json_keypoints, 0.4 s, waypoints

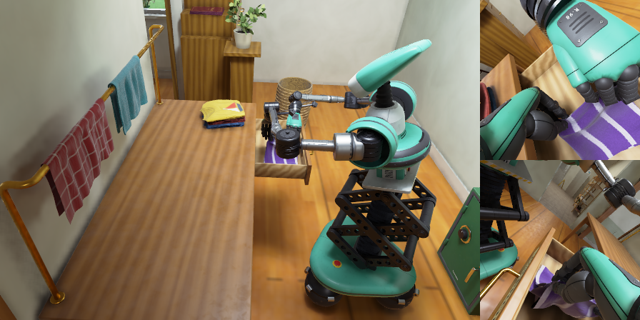R 470 -59 781, -8 17 -98, -45 87 19, 0, tips 14 39 124, 21 50 126, 4 52 126, -13 48 122, -28 49 109. L 581 -1 781, -9 18 -98, -44 87 20, 0, tips 16 -42 124, 24 -52 126, 3 -52 124, -12 -47 122, -27 -49 109. Base. Camera -54 1373 1737, 41 -69 -59, -85 -53 2
{"right": {"points": [480.5, -79.3, 898.7, 474.9, -67.4, 779.0, 465.9, -50.0, 782.8], "thumb": [13.6, 38.5, 124.4], "index": [21.2, 50.3, 125.6], "middle": [3.8, 51.5, 125.7], "ring": [-13.1, 47.5, 122.0], "little": [-27.9, 48.8, 109.3]}, "left": {"points": [592.0, -22.6, 898.7, 576.5, 7.3, 783.1, 585.3, -10.2, 779.1], "thumb": [16.0, -42.3, 124.4], "index": [24.2, -51.6, 126.0], "middle": [3.3, -52.0, 124.4], "ring": [-12.4, -47.0, 121.7], "little": [-27.3, -48.7, 109.5]}, "base": [0.0, 0.0, 0.000]}

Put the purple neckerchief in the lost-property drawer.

{"right": {"points": [518.6, -153.1, 846.4, 505.2, -127.0, 729.6, 496.5, -110.2, 736.1], "thumb": [19.0, 68.7, 110.2], "index": [19.1, 32.8, 117.4], "middle": [4.7, 42.7, 121.2], "ring": [-12.9, 47.7, 121.7], "little": [-27.8, 48.7, 109.3]}, "left": {"points": [630.2, -97.3, 846.5, 608.1, -53.1, 736.7, 616.6, -69.9, 730.1], "thumb": [18.6, -71.8, 109.5], "index": [18.8, -33.7, 117.7], "middle": [4.2, -45.4, 120.9], "ring": [-12.4, -47.5, 121.7], "little": [-27.2, -48.6, 109.5]}, "base": [0.1, 0.0, 0.000]}
